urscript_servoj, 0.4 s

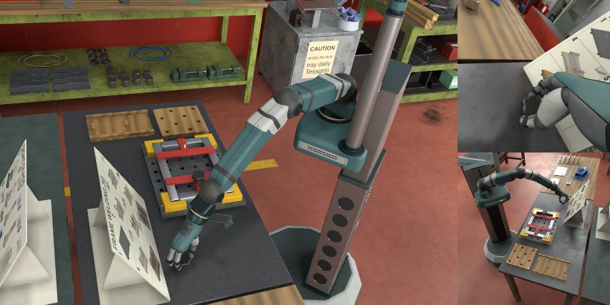R joints -75 72 56 15 0, 246 728 30, 0 0 -100, 27 96 0, 39, tips 15 19 124, 24 72 125, 7 74 125. Torso joints 696. Base. Camera -226 1548 1196, 32 -72 -61, -87 -48 10
servoj([-1.3008, 1.2606, 0.9707, 0.2676, 0.0038])
rq_move(151)
set_thumb([0.015, 0.019, 0.124])
set_index([0.024, 0.072, 0.125])
set_middle([0.007, 0.074, 0.125])
set_torso([0.696])
set_base([0.000, 0.000, 0.0000])

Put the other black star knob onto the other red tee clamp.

servoj([-1.3001, 1.1633, 1.0242, 0.3109, 0.0032])
rq_move(190)
set_thumb([0.017, 0.048, 0.116])
set_index([0.022, 0.057, 0.121])
set_middle([0.006, 0.059, 0.120])
set_base([0.000, 0.000, 0.0002])
